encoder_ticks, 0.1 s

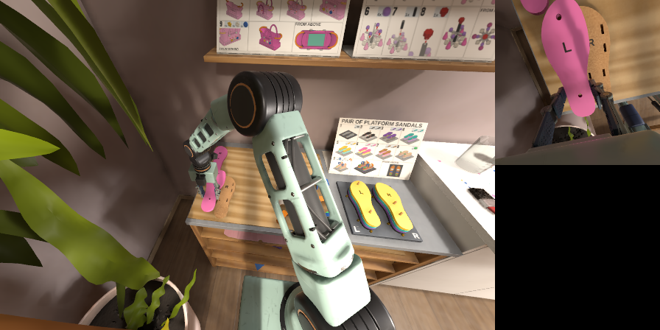R joints -31 43 17 96 -17 43 56, 415 363 78, 1 1 -100, 0 -100 -1, 55. Torso joints 377. Base. Camera 0 145 714, 69 8 -72, 12 -99 0
1694,2542,2239,3139,1855,2533,2684,55,377,0,0,2048

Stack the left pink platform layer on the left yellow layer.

1760,2488,2241,3227,1861,2502,2632,46,377,0,0,2048
